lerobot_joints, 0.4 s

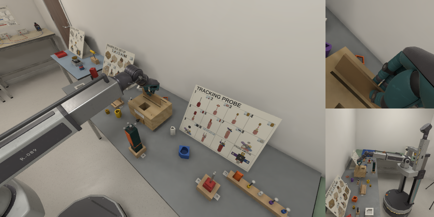R joints 19 95 190 5 -58 -9, 795 -219 205, 0 0 -100, 98 -19 0, 1, tips 15 38 122, 24 56 121, 6 53 123, -8 29 66, -17 31 58. Torso joints 664. Base. Camera 202 -598 756, 63 33 -70, 41 -91 -6
{"j1.pos": 18.6, "j2.pos": 95.2, "j3.pos": 190.4, "j4.pos": 5.5, "j5.pos": -58.4, "j6.pos": -9.3, "grip.pos": 1, "thumb_x.pos": 15.4, "thumb_y.pos": 38.0, "thumb_z.pos": 122.4, "index_x.pos": 23.6, "index_y.pos": 55.7, "index_z.pos": 121.0, "middle_x.pos": 6.1, "middle_y.pos": 52.6, "middle_z.pos": 123.4, "ring_x.pos": -7.9, "ring_y.pos": 29.0, "ring_z.pos": 65.9, "little_x.pos": -16.8, "little_y.pos": 31.1, "little_z.pos": 57.9, "t1.pos": 664.1, "forward.pos": 0.0, "left.pos": 0.0, "turn_left.pos": 0.0}

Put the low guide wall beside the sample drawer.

{"j1.pos": 17.9, "j2.pos": 94.3, "j3.pos": 185.8, "j4.pos": 3.1, "j5.pos": -57.5, "j6.pos": -8.7, "grip.pos": 0, "thumb_x.pos": 14.6, "thumb_y.pos": 46.2, "thumb_z.pos": 119.4, "index_x.pos": 23.2, "index_y.pos": 53.3, "index_z.pos": 120.2, "middle_x.pos": 5.6, "middle_y.pos": 46.1, "middle_z.pos": 120.4, "ring_x.pos": -8.1, "ring_y.pos": 29.0, "ring_z.pos": 64.0, "little_x.pos": -16.2, "little_y.pos": 31.2, "little_z.pos": 58.9, "t1.pos": 664.1, "forward.pos": 0.0, "left.pos": 0.1, "turn_left.pos": 0.0}
